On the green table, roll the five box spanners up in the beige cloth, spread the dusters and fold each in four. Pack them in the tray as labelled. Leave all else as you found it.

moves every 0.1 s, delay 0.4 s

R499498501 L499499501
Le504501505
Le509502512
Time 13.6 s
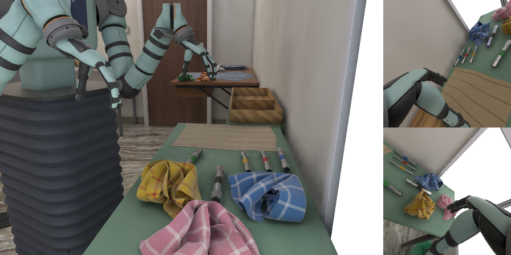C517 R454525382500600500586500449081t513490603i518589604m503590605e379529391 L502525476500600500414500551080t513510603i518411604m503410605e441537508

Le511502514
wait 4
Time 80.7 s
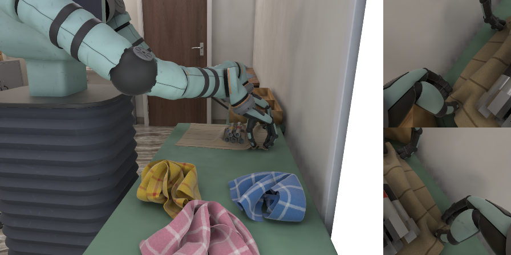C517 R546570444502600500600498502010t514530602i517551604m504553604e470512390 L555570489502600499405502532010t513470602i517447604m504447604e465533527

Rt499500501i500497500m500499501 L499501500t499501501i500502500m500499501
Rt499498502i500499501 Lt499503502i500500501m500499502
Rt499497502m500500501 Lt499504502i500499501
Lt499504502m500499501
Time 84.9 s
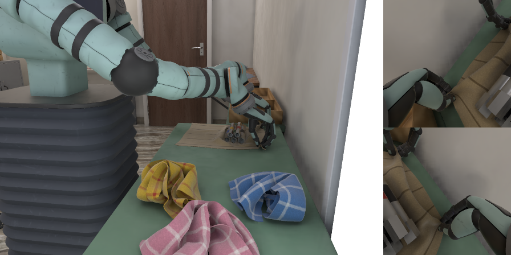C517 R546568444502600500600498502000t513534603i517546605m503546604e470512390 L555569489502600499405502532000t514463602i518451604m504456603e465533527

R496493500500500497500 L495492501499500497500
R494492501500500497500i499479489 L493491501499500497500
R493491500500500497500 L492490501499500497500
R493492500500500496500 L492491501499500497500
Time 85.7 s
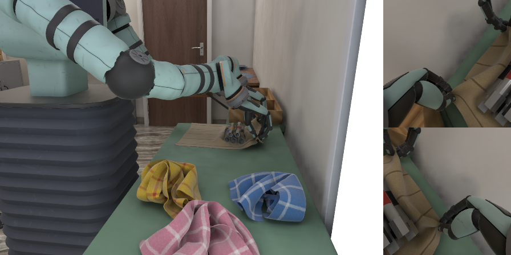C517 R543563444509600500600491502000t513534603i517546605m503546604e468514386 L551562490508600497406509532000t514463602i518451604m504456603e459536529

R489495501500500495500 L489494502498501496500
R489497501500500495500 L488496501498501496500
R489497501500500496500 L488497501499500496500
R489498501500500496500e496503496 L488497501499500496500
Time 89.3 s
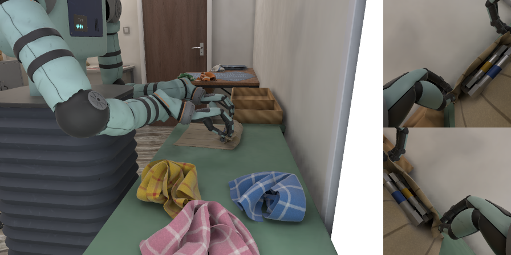C517 R522563447557582501582443501000t513534603i517546605m502546605e448529378 L529563493554582481422557526000t514462602i518451605m504456603e420544538

R498498500t502517493i499488495m502495497 L498498500t501488494i499512495m499502499
Rt501501500i500499499m501502500 Lt499503500i500503499m499496501
R498498500t500494501i501504500m501505500 Lt499510502i501499501m500493502
Rt500493501i502504500 L499498500t499510503i501498501m500493502
Rt500493501i501504500 Lt499508502m500496501
Rt500497500i500502500 L499498500t500503501i500499500m500499500
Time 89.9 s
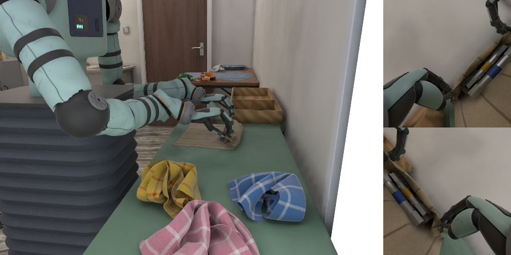C517 R521563447557582501582443501000t513534604i516547605m503547605e448529378 L529563493554582481422557526000t514463602i517451605m503455604e420544538

Rt500497500i500503500m500502500 Lt500502500i500498500m500498500
L499498500t500502500i500498500
R499498500t500498500i500503500m500503500 L498498500i500498500m500498500
R498498500t500497500i500503500m500504500 Lt500503500i500496500m500497500
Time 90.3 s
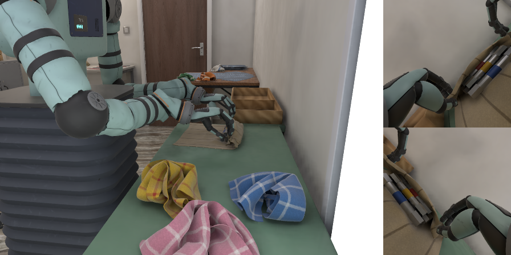C517 R521563448557582501582443501011t513527605i518551605m504551605e448530378 L529563493554582481422557526011t513472605i518449606m503449605e420544538

R498498500 L498497500t500502500i500498500m500498500
R497497500t500496500i500504500m500504500 L497496500t500505500i500495500m500495500
R495495501500500501500i500503500 L495496500500500501500t500502500i500498500m500498500
R494495501499500502500t500495500i500505500m500504500 L494496500501500502500t500505500i500495500m500495500
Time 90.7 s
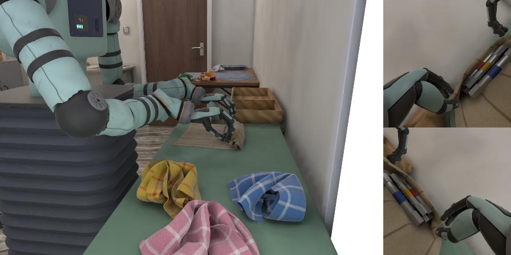C517 R521563448557582501582443501017t513525604i518554605m504554605e448530378 L528563494554582481422557526016t513475605i518446605m503446605e420543538

R495495500499500502500t500497500i500502500m500502500 L495495500501500502500t500502500i500499500m500498500
R495496500t500495500i500505500m500505500 L495495501t500506500i500495500m500494500
R495496500500500501500t500498500i500502500m500502500 L495496501500500501500t500502500i500499500m500499500
R494495501500500502500t500495500i500505500m500505500 L494496500501500502500t500506500i500494500m500494500
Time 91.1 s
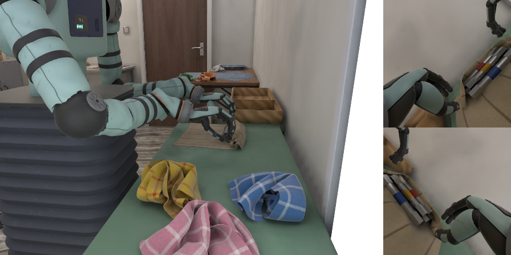C517 R520562448556583501583444502024t513521604i518558605m504558605e447530378 L527562494553583482422556527022t513478605i518443605m503443605e419543538

R493495501500500503500 L494495500501500503500m500496500
R491493501500500506500 L491492501502500505500
R488490502500500509500e500500500 L487489502503500508500
R486488502500500510500 L486488502503500511500
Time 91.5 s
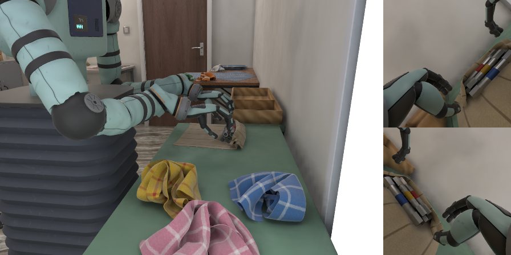C517 R517560448554584501584446502034t512517604i518563605m504563605e446530378 L525560494551584483420554527032t512483605i518438606m503438605e418543539

R487489502500500510500 L488489501503500510500
R492493501500500507500 L492493501503500506500
hold
R499498500
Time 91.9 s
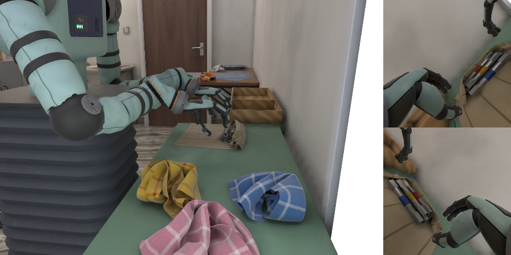C517 R512557449543590501590457502039t512514604i518565605m504565605e445531378 L520557495540590486414543529039t512487605i518435606m503435605e418543539

hold
hold
hold
R494496496500498502500 L507493493502499507500
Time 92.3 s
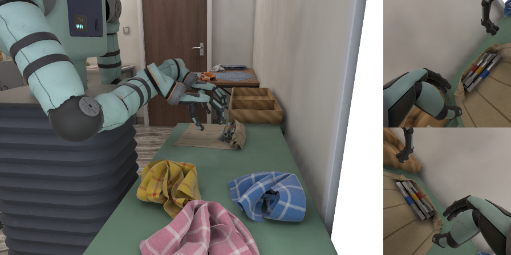C517 R510556449537593501593463502039t512514604i518565605m504565605e445532379 L518556495535593488412537530039t512487605i518435606m503435605e418543539

R490494493500496505500 L514488487504498513500e542503486
R489494491500496507500 L517487486505498515500e550499489
R489494491499496507500 L517488486505498515500t500502500i500498500m500498500e551495488
R489495493499495506500 L515491486504498515500e547492488
R489496494499495505500 L513496486504498515500e544490487
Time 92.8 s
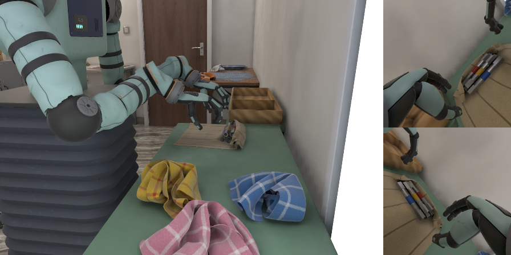C517 R507554447533595502594467506039t512514604i518565605m504565605e444531377 L521553492523597492408525529039t512487605i518435606m503435605e427544536

R489497494499495505500 L513500486504498516500t500503500i500497500m500497500e542487487
R489497494499495505500 L513501486504498516500i500498500m500498500e540485486
R490497493499495505500 L514500487504498515500t501504500i500496500m500496500e538483486
R490497493499495505500 L514500487504498515500i500498500m500498500e537481487
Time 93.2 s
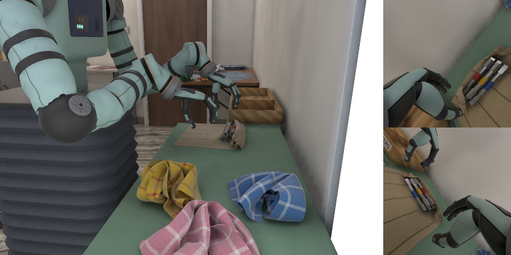C517 R503553444524597503596476513039t512514604i518565605m504565605e443529372 L528551486500600499404500527043t512488605i518433606m503433605e448541531

R490497494499496505500 L514500486504498516500t500504500i500496500m500496500e536478486
R490497494499496505500 L513501486504498515500e534475486
R490498494499495505500 L513501487504498515500t500504500i500496500m500496500e533473487
R490498495499495505500 L513502487504498515500e532471486
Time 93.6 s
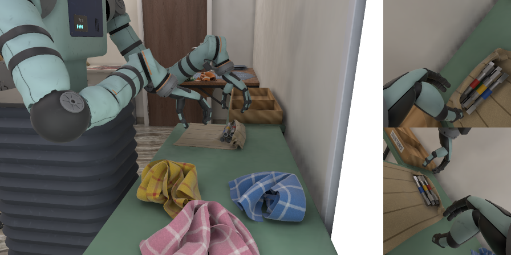C517 R499552442517599503596483520039t512514604i518565605m504565605e443527367 L533552481479598504405478524050t513492605i518429606m503429605e465533524

R493498496 L512511489503499513500e526474488
L509518493502499510500e519478490
L503517498501499505500e508489495
L498512500
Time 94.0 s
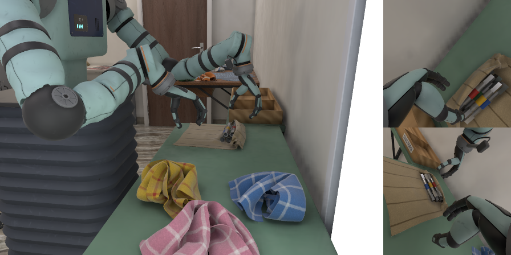C517 R494552439509600502596490527039t512514604i518565605m504565605e442525363 L538554475455589510413454519058t513496605i518425606m503425605e480521518

L495510501
L495509501
L497505501
hold
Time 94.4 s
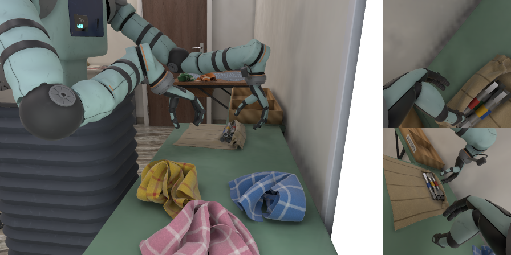C517 R494552439509600502596491527039t512514604i518565605m504565605e442524362 L540562473446584511418445517059t513496605i518425606m503425605e485516515

hold
hold
hold
hold
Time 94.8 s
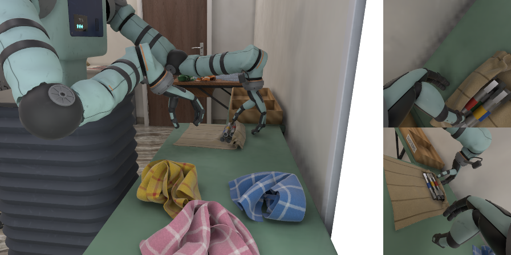C517 R494552439509600502596491527039t512514604i518565605m504565605e442524362 L540564473447584511418446517059t513496605i518425606m503425605e484517516

L493499505500501501500
L487500510500501502500
L487500508
L489499504
L491498502
L492498501
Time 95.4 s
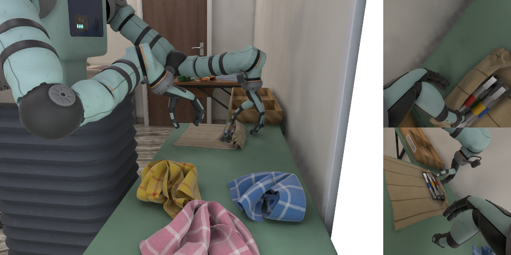C517 R494552438509600502596491527039t512514604i518565605m504565605e442524362 L537564475446583512419444518059t513497605i518425606m503425605e482520518

L494496500
L497492499
L498491498
L498491498
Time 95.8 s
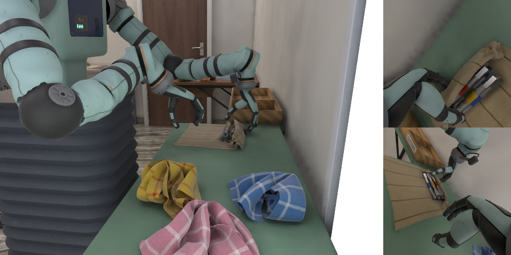C517 R494552439509600502596491527039t512514604i518565605m504565605e442524362 L533564476445583511419444518059t513497605i518425606m503425605e479522520

hold
hold
L499498500
hold
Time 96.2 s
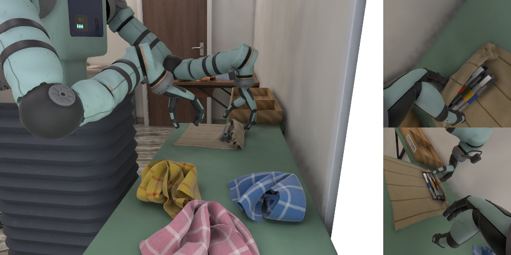C517 R494552439509600502596491527039t512514604i518565605m504565605e442524362 L532561475445583512419444518059t513497605i518425606m503425605e479522520

L499498500t500499500i500502500m500502500
L499496500t500497500
L500494499t500488500i499507500m500504500
L500493499t500497500i500503500
L500493499500499500500t500495500i500504500m500503500
L500494499t501486498i500511499m500508499
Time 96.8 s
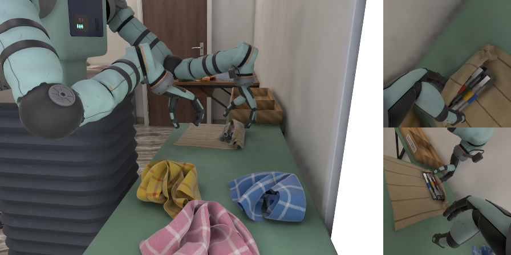C517 R494552439509600502596491527039t512514604i518565605m504565605e442524362 L532561475445583512419444518058t513496605i518426606m503426605e480522519

L499495500t500497500i500504500m500505500
L498494500t500496500i500504500m500504500
L498494499t499503500i500499500
L499495499i500501500m500502500
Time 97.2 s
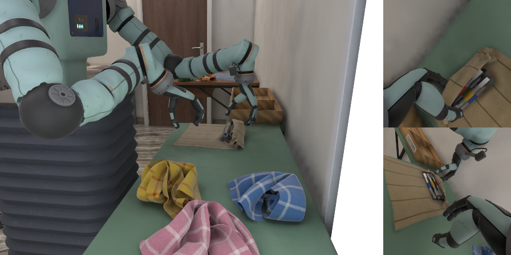C517 R494552439509600502596491527039t512514604i518565605m504565605e442524362 L533558475445583511419444517046t513489605i518431606m503430605e480521519

L499495499t500499500i500502500m500502500
L498495500t500497500m500501500
L498495500t501489498i500506499m500502499
L498495500t500498500i500503500m500504500
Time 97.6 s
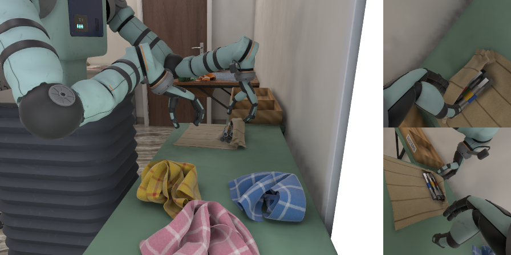C517 R494552439509600502596491527039t512514604i518565605m504565605e442524362 L532557474445583511419444517036t513484604i518436605m503435605e481521519

L498495500t501492499i500506499m500504500
Lt500503501i500499501m500501501
L499498500m500501500
Li500498500
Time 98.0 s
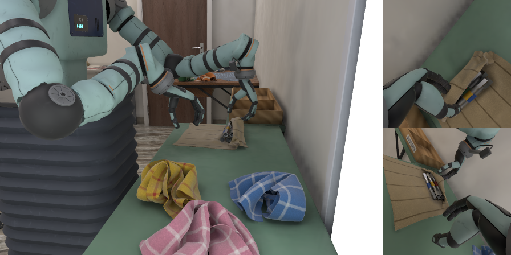C517 R494552439509600502596491527039t512514604i518565605m504565605e442524362 L532555474445583511419444517027t513478604i518441605m503437605e481521519

Lm500501500
hold
hold
L503499499501500501500
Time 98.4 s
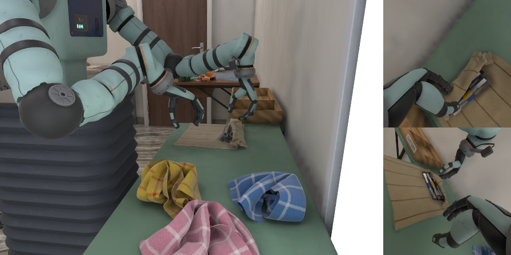C517 R494552439509600502596491527039t512514604i518565605m504565605e442524362 L532554474445583511419444517027t513480605i518441605m503440605e481521518

L508500497
L510501495501501502500
L510501495e512486493
L506504497500500501500e509489498
L502507499500500502500e505494499
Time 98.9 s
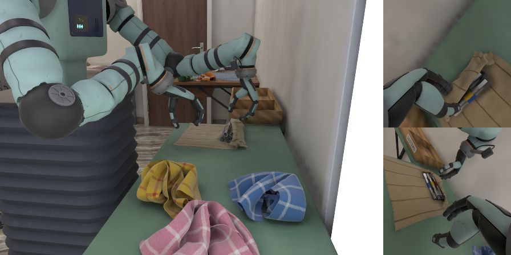C517 R494552439509600502596491527039t512514604i518565605m504565605e442524362 L534555473444582512420443516027t513481605i518441605m503440605e483519517

L499509499500500502500e503497498
L498509499
L495504501500500501500
L490500502
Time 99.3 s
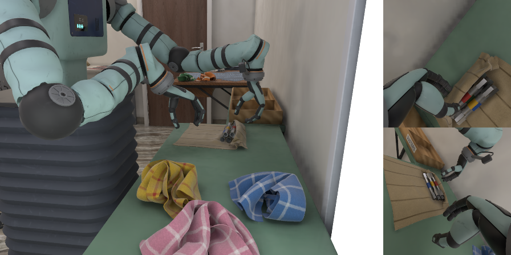C517 R494552439509600502596491527039t512514604i518565605m504565605e442524362 L537558471441579513422439516027t513481605i518441605m503440605e486514515

L487498502
L487498502
L492498502
hold
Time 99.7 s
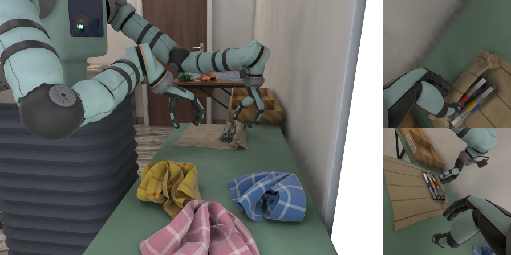C517 R494552439509600502596491527039t512514604i518565605m504565605e442524362 L535560471440579513423438516027t513481605i518441605m503440605e485516515

hold
L507495499499499496500t500502500i500498500m500498500
L514493498498499493500t500503500i500497500m500497500
L513496499498500493500
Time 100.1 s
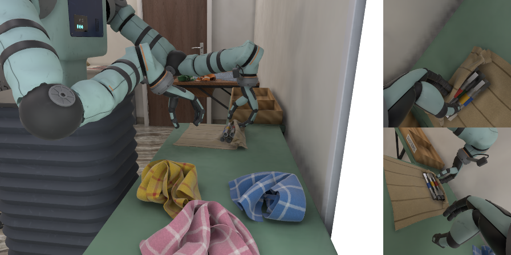C517 R494552439509600502596491527039t512514604i518565605m504565605e442524362 L532560472440579513423438516027t513481605i518441605m503440605e483518517

L510501500499500493500t500503500i500498500m500498500
L508503500499500494500i500498500
L507504500499500494500t500502500i500498500m500498500
L503507501499500495500t500502500
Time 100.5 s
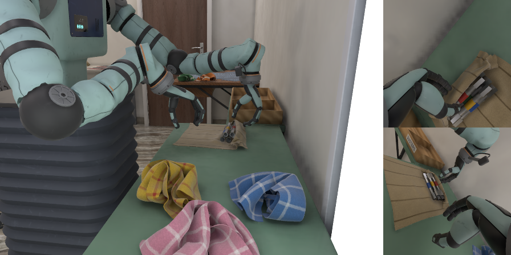C517 R494552439509600502596491527039t512514604i518565605m504565605e442524362 L537559471446583511418445517032t513483605i518438605m503438605e484517517

L498509502499500495500t500502500i500498500m500498500
L496510502499500495500t500502500
L497509502499500496500m500499500
L498505501499500497500
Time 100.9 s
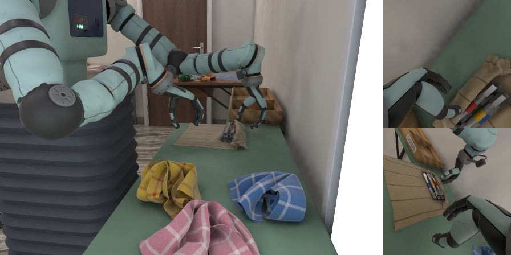C517 R494552439509600502596491527039t512514604i518565605m504565605e442524362 L540562471453588510414452518036t513485605i518436605m503436605e484518519

hold
hold
hold
hold
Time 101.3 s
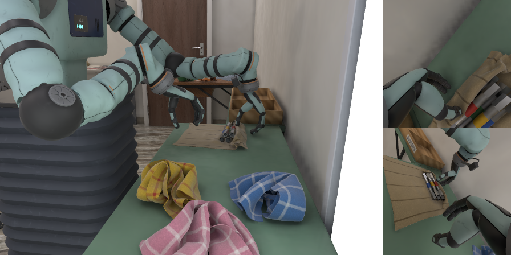C517 R494552439509600502596491527039t512514604i518565605m504565605e442524362 L540566472459591509411458518039t513487605i518435605m503435605e481521521

hold
hold
hold
L502491500501500505500t500501500i500499500m500499500
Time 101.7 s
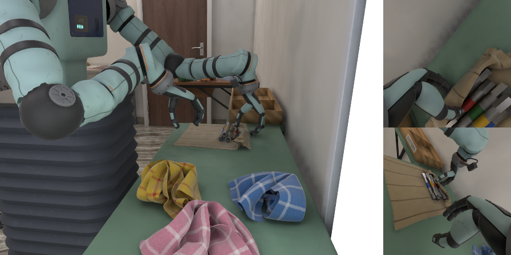C517 R494552439509600502596491527039t512514604i518565605m504565605e442524362 L540566472459591509411458518039t513487605i518435605m503435605e481521521

L503485500502500509500t500503500i500497500m500497500
L500488500501500508500t500504500i500496500m500496500
L496492501501500505500t500502500i500498500m500498500
L494494502501500503500t500505500i500495500m500495500
L494494501500500502500t500502500i500498500m500498500
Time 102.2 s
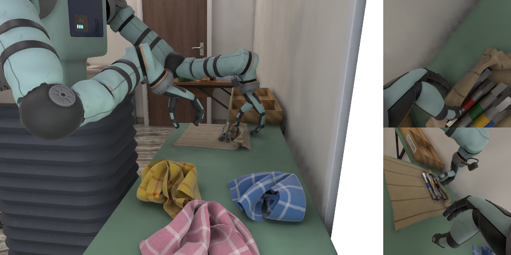C517 R494552439509600502596491527039t512514604i518565605m504565605e442524362 L540564472454588510413453518040t513487605i518434605m503434605e484518518

L494495501500500503500t500506500i500494500m500494500
L494496501501500503500
L491498502
L488500502
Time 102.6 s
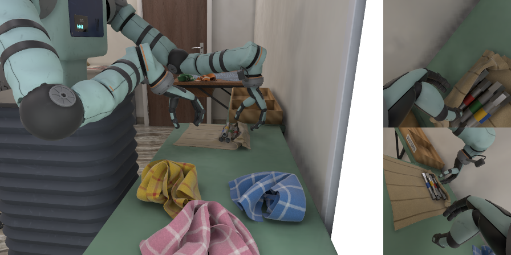C517 R494552439509600502596491527039t512514604i518565605m504565605e442525362 L539561472448585511417447517049t512492605i518429605m503429605e485517518

L491503502
L496506501
L499507500
L500506500
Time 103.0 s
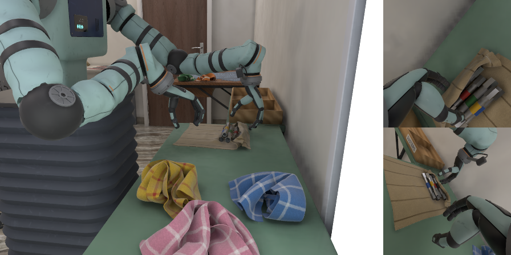C517 R494552438509600502596491527039t512514604i518565605m504565605e442524362 L536560473445583511419444517058t512496605i518425605m503425605e483519519

L499503500
hold
hold
hold
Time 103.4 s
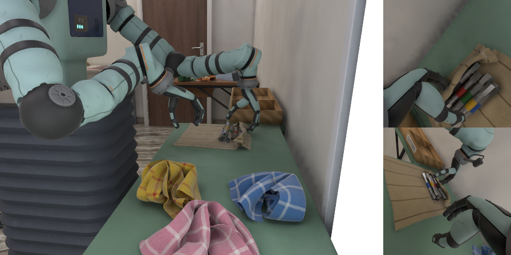C517 R494552439509600502596491527039t512514604i518565605m504565605e442524362 L534563473445583511419444517059t512496605i518425605m503424605e482519519

hold
Lm501500500
hold
hold
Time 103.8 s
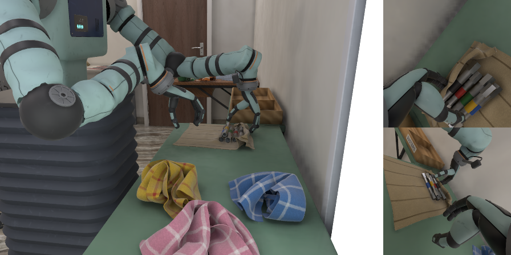C517 R494552439509600502596491527039t512514604i518565605m504565605e442524362 L534564473445583511419444517059t512496605i518425605m503424605e482520519

hold
L500499500
L501500500
L503500500499500498500m499500500
L506500499499500497500
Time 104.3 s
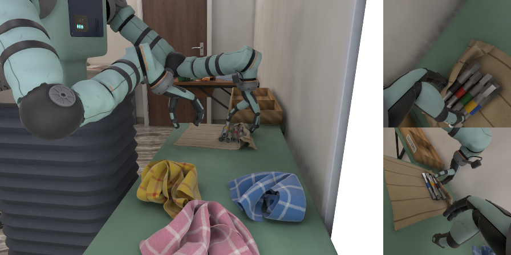C517 R494552439509600502596491527039t512514604i518565605m504565605e442524362 L535564473445583511419444517059t512497605i518425605m504424605e482520519

L508500499499500496500
L508499499499500495500
L507499499499500495500i500499500
L507500499499500495500
